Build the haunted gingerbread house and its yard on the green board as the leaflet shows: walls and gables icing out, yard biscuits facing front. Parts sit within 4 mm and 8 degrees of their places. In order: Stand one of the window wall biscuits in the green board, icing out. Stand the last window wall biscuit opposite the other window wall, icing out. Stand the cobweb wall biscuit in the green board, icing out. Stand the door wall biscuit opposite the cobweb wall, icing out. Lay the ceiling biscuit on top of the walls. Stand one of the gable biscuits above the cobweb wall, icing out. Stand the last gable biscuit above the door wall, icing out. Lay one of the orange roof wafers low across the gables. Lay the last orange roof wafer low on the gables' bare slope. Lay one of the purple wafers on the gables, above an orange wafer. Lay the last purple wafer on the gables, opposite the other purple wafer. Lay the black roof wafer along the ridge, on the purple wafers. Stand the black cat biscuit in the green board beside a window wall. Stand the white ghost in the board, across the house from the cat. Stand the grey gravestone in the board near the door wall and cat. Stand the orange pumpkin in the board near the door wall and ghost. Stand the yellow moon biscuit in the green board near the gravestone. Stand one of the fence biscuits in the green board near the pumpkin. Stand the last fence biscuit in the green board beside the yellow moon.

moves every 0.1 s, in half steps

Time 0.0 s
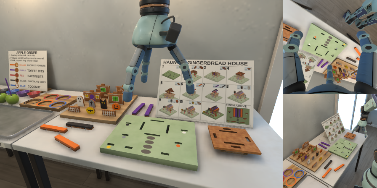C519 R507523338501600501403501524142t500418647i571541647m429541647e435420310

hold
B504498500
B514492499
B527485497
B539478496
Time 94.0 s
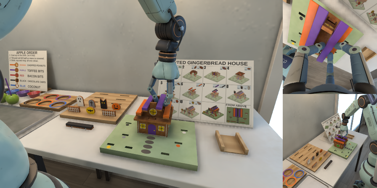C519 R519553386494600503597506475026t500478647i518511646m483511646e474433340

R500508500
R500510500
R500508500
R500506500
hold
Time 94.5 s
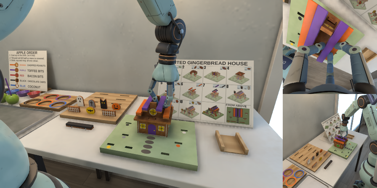C519 R519555386494600503597506475026t500478647i518511646m483511646e475434341

hold
hold
Rt500503498i499498499m501498499
R500502500t500501500i499500500m501500500
Rt500498500i502501500m498501500
R500498500t500496500i504502500m496502500
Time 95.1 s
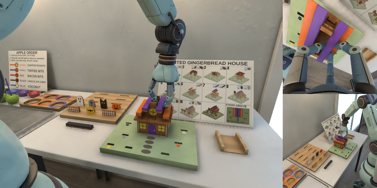C519 R519555386494600503597506475029t500476648i518512646m483512646e475434341

R500484500t500490499i510505500m489505500
R498466501t500489499i511505500m488505500
R494450501502496499500t500493499m491504500
R482446504500490500500
R449462509500476500500
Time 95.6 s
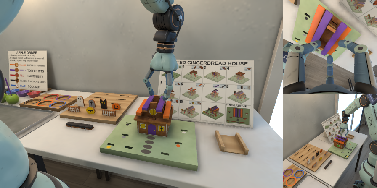C519 R516544386494600503598506480052t500466646i529517646m471517646e470430337

R416482517500460500500
R397508519498450501500
R397530519498448501500
R397540519500448500500
R397542519501450502500
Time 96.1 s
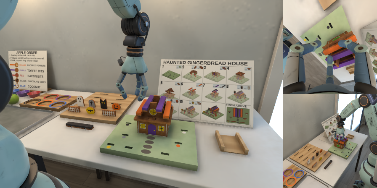C519 R491548391495600500598505522053t500466646i530517646m470517646e460427338

R396542517499450503500
R399542518498450501500
R399544518500450500500
R397544519501450502500
R397542519501450502500
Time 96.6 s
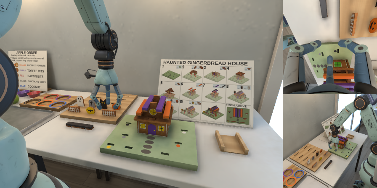C519 R463560396496600496577506564053t500466646i530517646m470517646e451430347

R397542519501450502500
R401544517501450502500
R401546517500450500500
R407544517500454500500
R417542515499460503500
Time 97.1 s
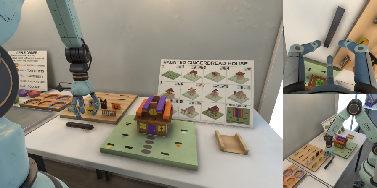C519 R434573402498600494537506593053t500466646i530517646m470517646e440437358

R443536510499472503500
R466528506501484502500
R484516503503492501500
hold
R502500499500500500500
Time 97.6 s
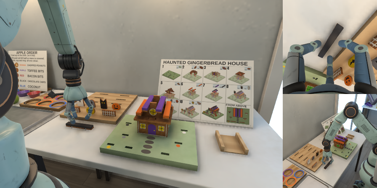C519 R427579403498600494526506596053t500466646i530517646m470517646e435441363

hold
hold
R497514503t500505500i495497500m504497500
R495528504500502500500t500511500i490494500m510494500
R497534503t500511500i490494500
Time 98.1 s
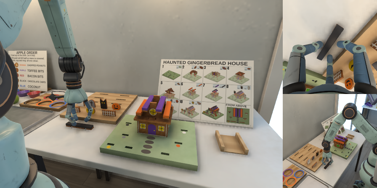C519 R427582403499600494526506596039t500473646i524514647m476514646e434444365

R500532500t500504500i497498500m504498500
R500522500t500503499i495497498m505497498
R500506500t500503499i495497498m504497498
hold
hold
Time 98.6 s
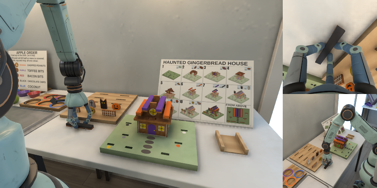C519 R427586403498600494527506596028t500476646i518511645m481511645e434447368

hold
R504482498500502500500t500503499
R510462498500506500500
R533446496500518500500
R560440491500530500500
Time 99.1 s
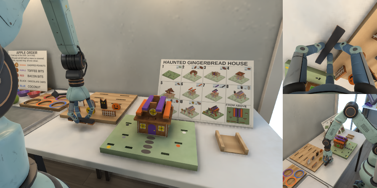C519 R432577403498600494536506593028t500476646i518511645m481511645e436442363

R584440487500542500500
R597444486500550500500
R605448485500554500500
R607450484500554500500
R605452487499554498500
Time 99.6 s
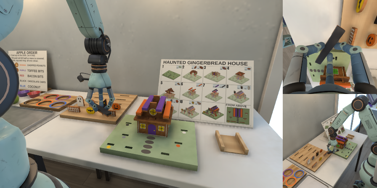C519 R459563398495600497574506567028t500476646i517511645m481511645e449432350

R607452486499556498500
R607454486499554498500
R605454485499554498500
R605454485499554498500
R607454484497556499500
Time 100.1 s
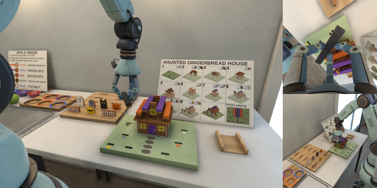C519 R488550394494600500598506521028t500477646i517511645m481511645e458428341

R607454486497556499500
R605458487499554498500
R598472485499550498500
R586488486499544498500
R553514492499526498500
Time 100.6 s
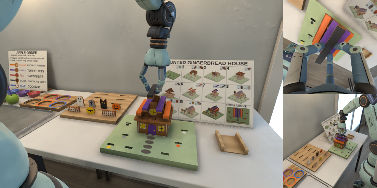C519 R513542390494600502597506476028t500477646i517511645m481511645e467429338

R517532499
R500526500
hold
hold
hold
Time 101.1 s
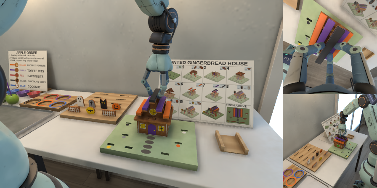C519 R514546390494600502597506475028t500477646i517511645m481511645e470431340

R501504502
R501508502
R501510502
R500510500
R500510500
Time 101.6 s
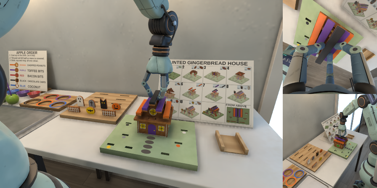C519 R514549390494600502597506475028t500477646i517511645m481511645e470432341

R500508500
hold
hold
hold
R500502500t500502500i499499500m501499500
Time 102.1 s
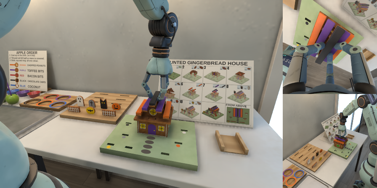C519 R514549390494600502597506475028t500477646i517511645m481511645e471432341

Rt500501500i499500500m501500500
Rt500498500i502501500m498501500
R500498500t500495500i504502500m496502500
R500482500t500488500i512506501m489506501
R496466502t500488500i513506501m489506501
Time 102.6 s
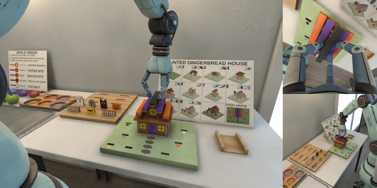C519 R514547390494600502597506475043t500468646i524515646m475515646e470432340

R483456512500490500500t500492500i510505501m491505501
R464460529496476502500
R438482549493458503500
R417506565492444501500
R408524573489438500500
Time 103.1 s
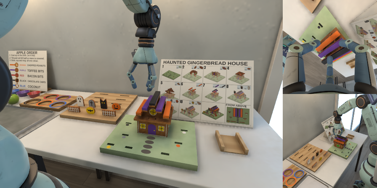C519 R499542402494600494599506509057t500463646i531518647m469518646e464431343

R405532572489438500500
R405534572491436500500
R407534571491438500500
R405534572492436497500
R405534572492438497500
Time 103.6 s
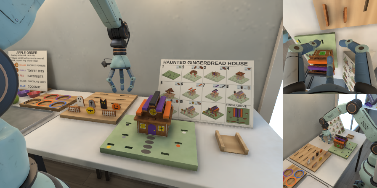C519 R473551421504599483577508563057t500463646i531518647m469518646e455441360

R402534571493438494500
R404536570493438494500
R411536565495442493500i501500500
R423536558498448495500
R442534543498460496500
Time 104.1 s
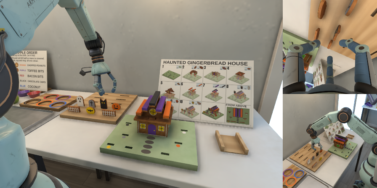C519 R450561439519597483535509593057t500463646i532518647m469518646e440455374

R464530527499476498500
R483518512500488500500
R495504504
hold
R502500499
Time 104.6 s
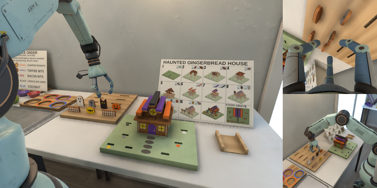C519 R447564441521597484527510596057t500463646i532518647m469518646e437459377

hold
hold
R500512500501502497500t500512500i490494500m510494500
R499524498
R499536498t500512500i489494500m510494500
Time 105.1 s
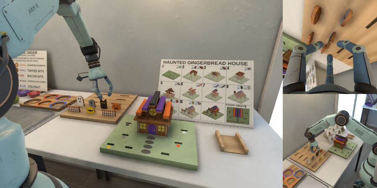C519 R447568441521596485528509596039t500473647i524514647m476514647e437460377

R500540500t500512500i489494500m510494500
R500536500t500512500i489494500m510494500
R500528500t500504500i497498500m503498500
R500516500t500504498i493496497m506496497
Rt500503500i496498500m504498500
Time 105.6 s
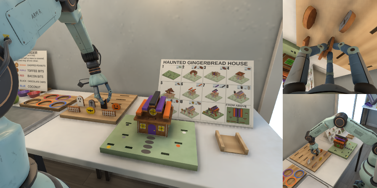C519 R447575441521596485528509596016t500484646i514508646m486508646e437465380

Rt500503499i496498499m504498499
Rt500505498i494496497m506497497
Rt500506497i493496496m506496496
Rt500506498
R500498500t500506498i496496498
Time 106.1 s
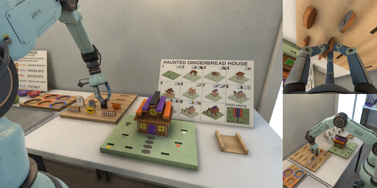C519 R447575441521596485528509596008t500486646i509507645m491507644e437465380

R500484500m502496499
R502466499i498495498
R505448496t500506497
R510434489i496496498m504496498
R531432467
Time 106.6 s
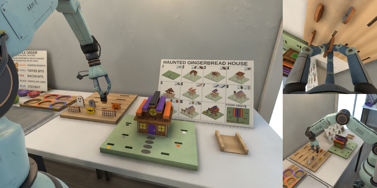C519 R449562439521597485528509596008t500487646i508507645m491507645e437458376

R552440444
R565466428
R571490419500502500500
R574506415
R575512417
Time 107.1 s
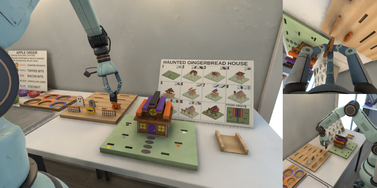C519 R467557418521597486529508595007t500487646i508507645m491507645e446442363

R575518417
R571522419
R563528429
R551536443500502500500
R529542467
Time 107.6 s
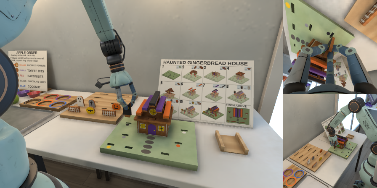C519 R483564401521597486529508595007t500487646i508507645m491507645e454437356

R510540489
R500524500499500498500
hold
hold
hold
R498502501
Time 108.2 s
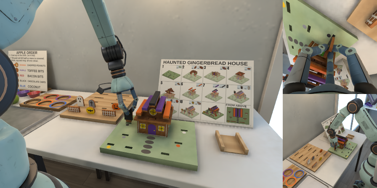C519 R484570399522597485529508595007t500487646i508507645m491507645e455440359

R498506501501498502500
R498508501
R500510500
R500510500
R500512500
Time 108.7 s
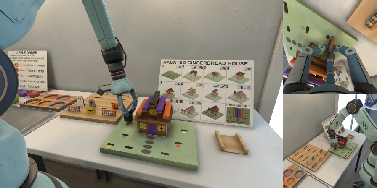C519 R484572400521597486529508596007t500487646i508507645m491507645e456441360

R500514500
R500512500
R500506500
R500502500
hold
